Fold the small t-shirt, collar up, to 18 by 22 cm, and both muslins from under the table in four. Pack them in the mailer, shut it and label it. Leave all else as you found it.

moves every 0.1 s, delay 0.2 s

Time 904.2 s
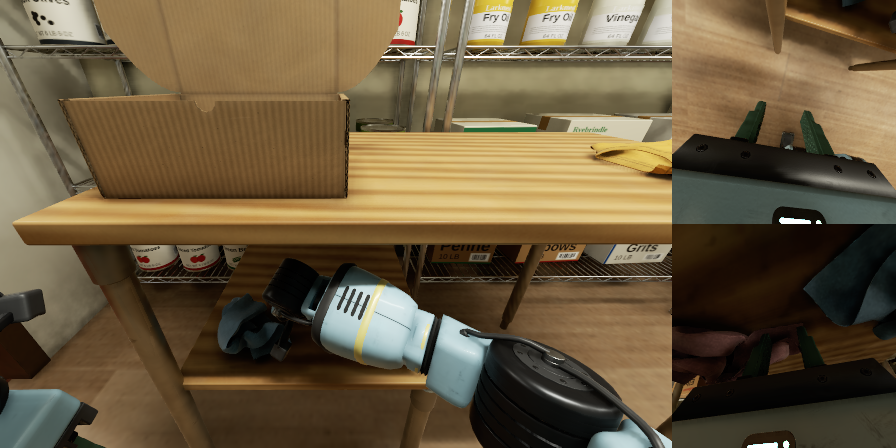C528 R485618356507587550401501512036e545567286 L437580278500598519600500502050e370562255 E500528

R500502500500500500500
R500503500
hold
hold
hold
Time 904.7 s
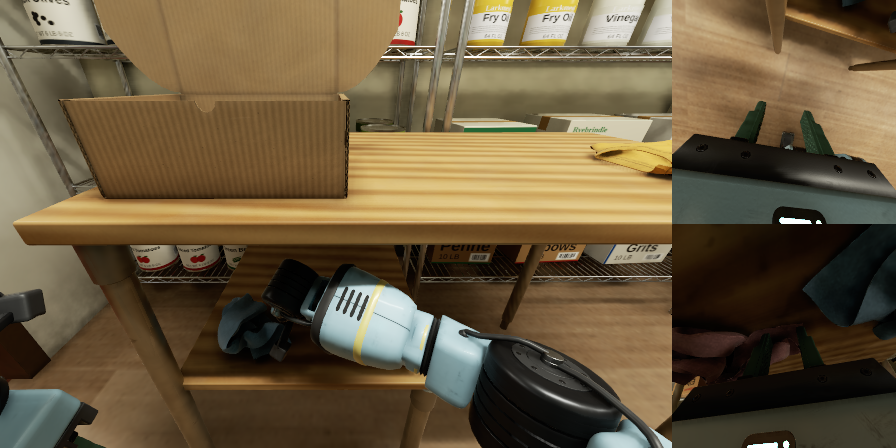C528 R485618356507586550401501513035e545567286 L437580278500598519600500502050e370562255 E500528

hold
hold
R500504500
R500504500500500500493
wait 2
R501504500499500500500
R501504500499500500494
hold
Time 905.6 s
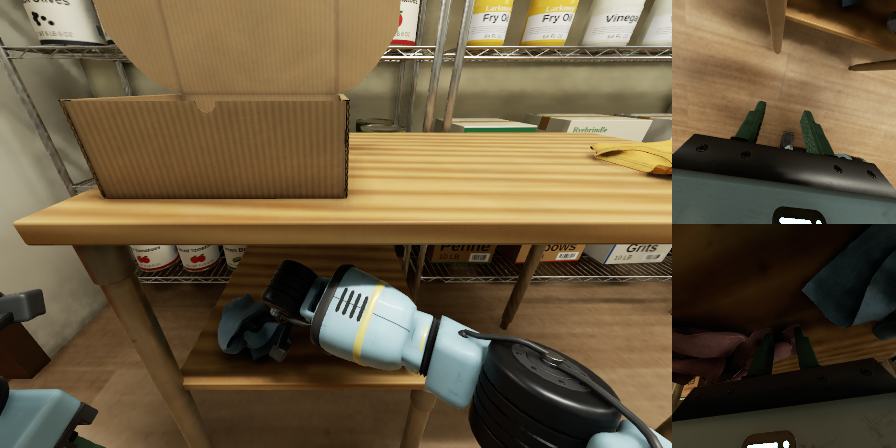C528 R485618356507586550401501513028e545567286 L437580278500598519600500502050e370562255 E500528

hold
hold
R501504500499500500494
hold
hold
